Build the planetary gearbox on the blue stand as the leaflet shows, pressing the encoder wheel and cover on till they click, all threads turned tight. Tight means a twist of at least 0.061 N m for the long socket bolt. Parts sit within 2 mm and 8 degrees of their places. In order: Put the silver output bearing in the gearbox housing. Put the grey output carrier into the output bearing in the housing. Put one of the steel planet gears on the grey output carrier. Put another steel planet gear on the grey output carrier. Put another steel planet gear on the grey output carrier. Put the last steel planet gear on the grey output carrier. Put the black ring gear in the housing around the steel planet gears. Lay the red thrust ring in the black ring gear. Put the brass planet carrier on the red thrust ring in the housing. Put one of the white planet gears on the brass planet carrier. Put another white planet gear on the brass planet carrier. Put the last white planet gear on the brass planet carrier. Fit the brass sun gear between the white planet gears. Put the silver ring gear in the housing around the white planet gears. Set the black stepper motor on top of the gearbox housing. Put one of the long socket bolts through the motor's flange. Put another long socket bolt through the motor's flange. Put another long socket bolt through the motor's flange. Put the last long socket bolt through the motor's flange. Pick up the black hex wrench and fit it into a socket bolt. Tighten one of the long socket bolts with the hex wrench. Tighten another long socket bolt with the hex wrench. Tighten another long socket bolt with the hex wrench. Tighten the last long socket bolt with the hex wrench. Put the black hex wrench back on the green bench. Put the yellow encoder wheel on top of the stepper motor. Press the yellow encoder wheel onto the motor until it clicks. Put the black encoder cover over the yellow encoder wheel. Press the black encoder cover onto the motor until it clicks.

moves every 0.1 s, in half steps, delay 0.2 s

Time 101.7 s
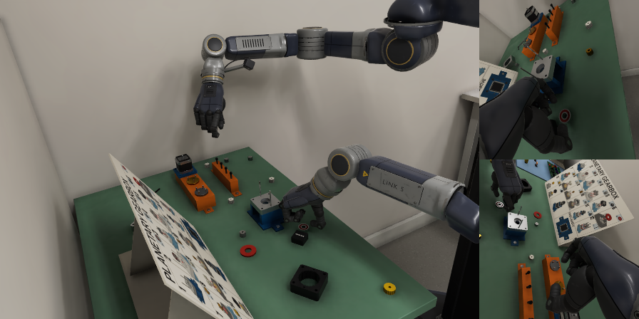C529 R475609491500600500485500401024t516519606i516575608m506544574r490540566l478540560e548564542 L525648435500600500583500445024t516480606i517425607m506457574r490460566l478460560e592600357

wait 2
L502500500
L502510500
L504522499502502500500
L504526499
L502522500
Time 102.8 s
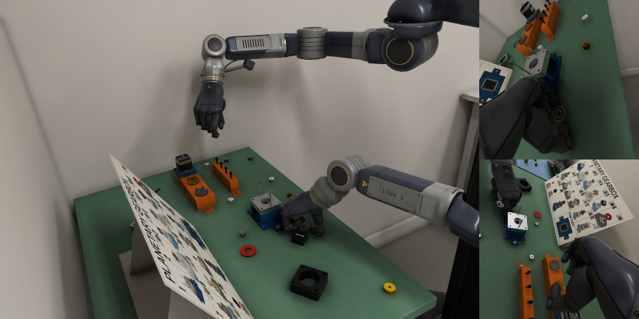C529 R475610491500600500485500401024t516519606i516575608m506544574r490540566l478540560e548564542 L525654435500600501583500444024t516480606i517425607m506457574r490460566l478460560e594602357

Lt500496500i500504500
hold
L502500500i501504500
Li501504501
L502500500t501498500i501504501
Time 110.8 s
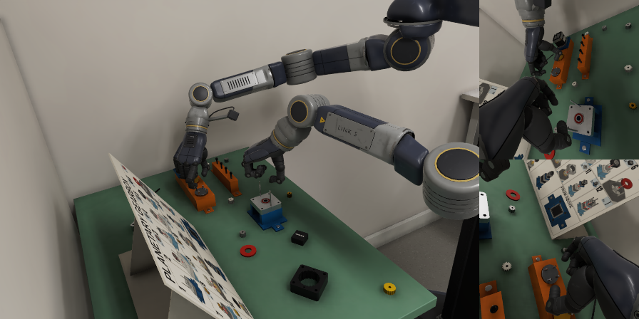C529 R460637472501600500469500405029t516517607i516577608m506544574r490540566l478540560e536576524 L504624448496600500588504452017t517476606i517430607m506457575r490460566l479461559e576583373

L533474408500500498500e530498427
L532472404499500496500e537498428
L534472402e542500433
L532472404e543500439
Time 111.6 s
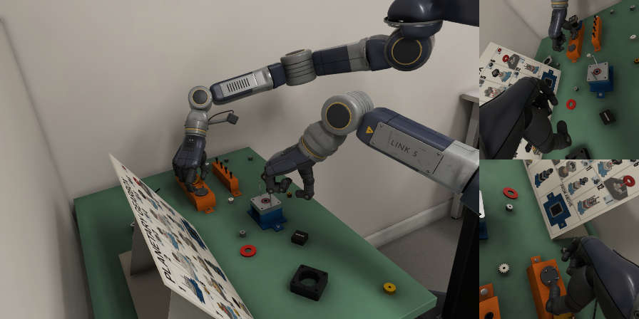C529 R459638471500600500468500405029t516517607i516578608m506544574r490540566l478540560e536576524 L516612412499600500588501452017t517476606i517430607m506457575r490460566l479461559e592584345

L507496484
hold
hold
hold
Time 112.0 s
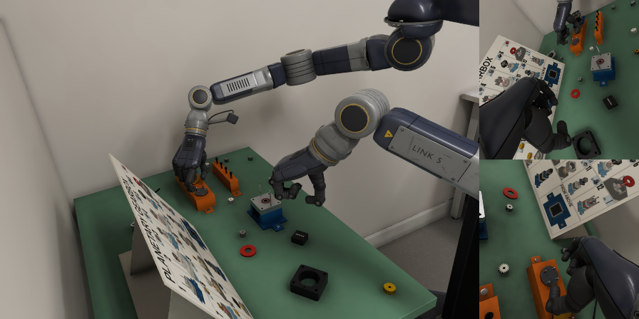C529 R459638471500600500468500405029t516517607i516578608m506544574r490540566l478540560e536576524 L519610404499600500588500452017t517476606i517430607m506457575r490460566l479461559e596583340

R506506499
R508516498
R506522499
R504522499
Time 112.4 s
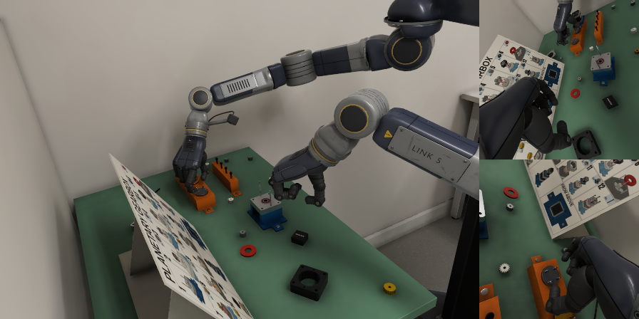C529 R460639471500600500468500405029t516517607i516577608m506544574r490540566l478540560e536576524 L519610404500600500588500452017t517476606i517430607m506457575r490460566l479461559e596583340

R504518497
R504514499
R504508499
hold
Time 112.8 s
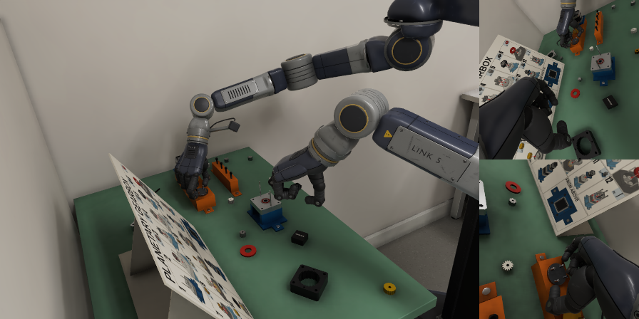C529 R460644471500600500468500405029t516517607i516578608m506544574r490540566l478540560e536579523 L519610404500600500588500452017t517476606i517430607m506457575r490460566l479461559e596583340

Ri499500500
hold
R502500500t500504500i500496501
Rt500505500
Ri501495500
Rt501503500i501495500
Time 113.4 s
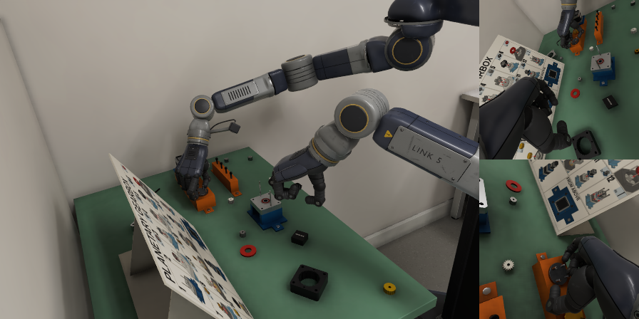C529 R460645471500600500468500405026t516518607i516576607m506544574r490540566l478540560e536580523 L519610404500600500588500452017t517476606i517430607m506457575r490460566l479461559e596583340

Rt500498500i500495500
Rt500497500i500495501
Rt500499500i500499500
Rt500503499i500498499m500500498r500500497l501500498
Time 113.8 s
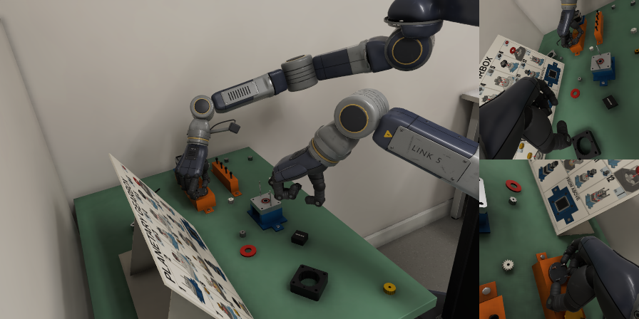C529 R460645471500600500468500405022t516520607i517570607m506544574r490540566l478540560e536580523 L519610404500600500588500452017t517476606i517430607m506457575r490460566l479461559e596583340

Rt500504499m500500497
Rt500505499i500496499m500500497r500500497l501500497
Rm500500497r500500497
Rm500500497r500500497l500500498
Rm500500497r500500497l500500498
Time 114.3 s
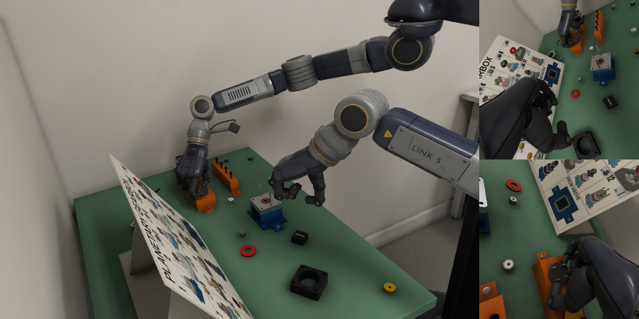C529 R460645471500600500468500405020t516521606i517569607m506544572r490540564l479540557e536580523 L519610404500600500588500452017t517476606i517430607m506457575r490460566l479461559e596583340

R502498498m500500497r500500497l500500498
R502484498
R504466497t500502499m500500497r500501498l500501498
R504446499e496472509
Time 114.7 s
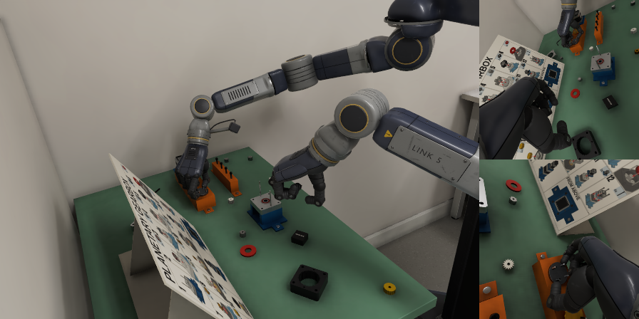C529 R460645471500600500468500405019t516522607i517570607m506544568r490540560l479540555e536580523 L519610404500600500588500452017t517476606i517430607m506457575r490460566l479461559e596583340

R506432499e494462511
R515424493i501495498m500501499r500501499l500501499e502460518
R530424486e509466525
R560444472e521474537
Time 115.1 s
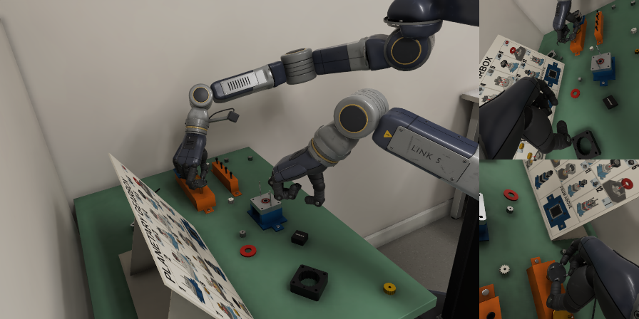C529 R460635471500600500468500405019t517522607i517569608m506544565r490541558l478541553e536574525 L519610404500600500588500452017t517476606i517430607m506457575r490460566l479461559e596583340

R584468461e531484543
R597484456e532490540
R599492456e532488537
R599500454e523488526
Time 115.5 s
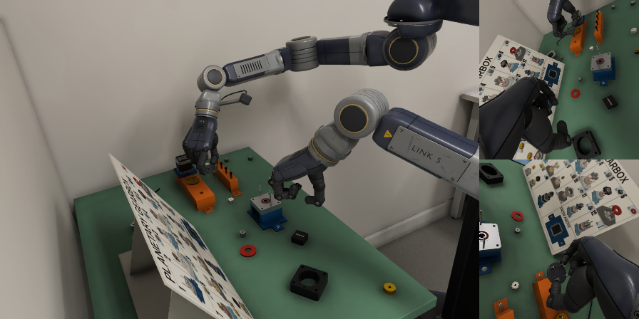C529 R471623466500600500468500405019t517522607i517569608m506545564r490542558l478542552e541568534 L519610404500600500588500452017t517476606i517430607m506457575r490460566l479461559e596583340

R597508454e520492520
R590520458e515494515
R577530465
R549534478
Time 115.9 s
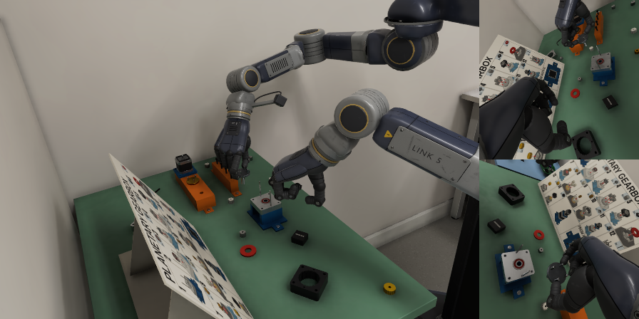C529 R492623456499600500468500405019t517522607i517569608m506545564r490542558l478542552e548566541 L519610404500600500588500452017t517476606i517430607m506457575r490460566l479461559e596583340

R522530489
R507516496
hold
R504498499
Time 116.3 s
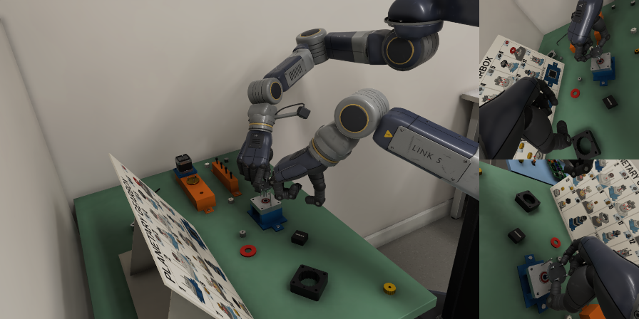C529 R503630451500600500468500405019t517522607i517569608m506545564r490542558l478542552e549567542 L519610404500600500588500452017t517476606i517430607m506457575r490460566l479461559e596584340

R504498499
hold
hold
R500504500498502498500
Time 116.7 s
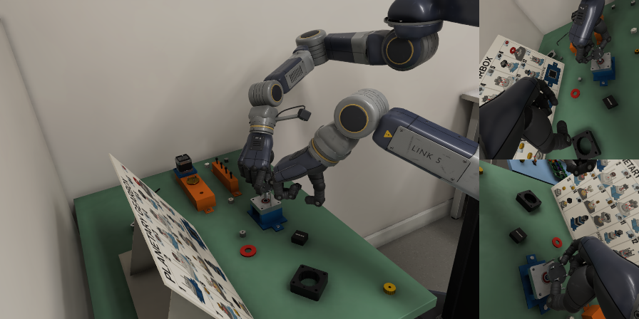C529 R503631451500600500468500405019t517522607i517569608m506545564r490542558l478542552e549568542 L519610404500600500588500452017t517476606i517430607m506457575r490460566l479461559e596584340

R498510500495502497500
hold
R502502500
hold
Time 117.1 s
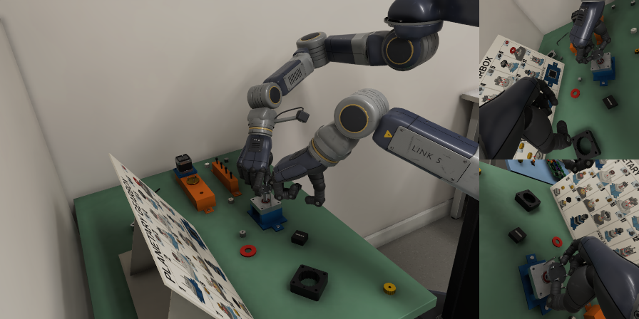C529 R503633451501600498467499406019t517522607i517569608m506545564r490542558l478542552e550569542 L519610404500600500588500452017t517476606i517430607m506457575r490460566l479461559e596584340

R504500499
R502500500
R502500500
R502500500
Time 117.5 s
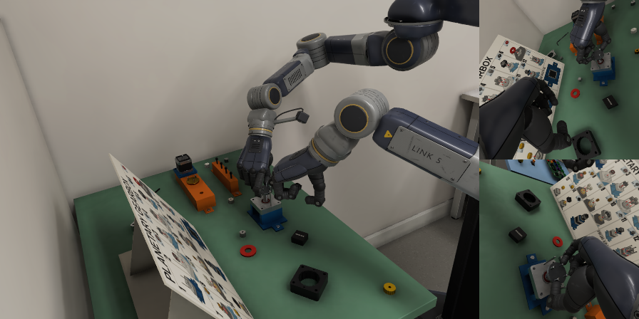C529 R503633451501600498467499406019t517522607i517569608m506545564r490542558l478542552e550570542 L519610404500600500588500452017t517476606i517430607m506457575r490460566l479461559e596584340

R502500500
R502502500
hold
R504500499
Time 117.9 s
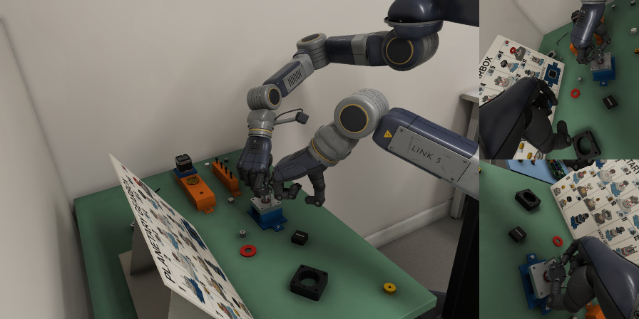C529 R503633451501600498467499406019t517522607i517569608m506545564r490542558l478542552e550570542 L519610404500600500588500452017t517476606i517430607m506457575r490460566l479461559e596584340

hold
hold
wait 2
R502510500
R502522500
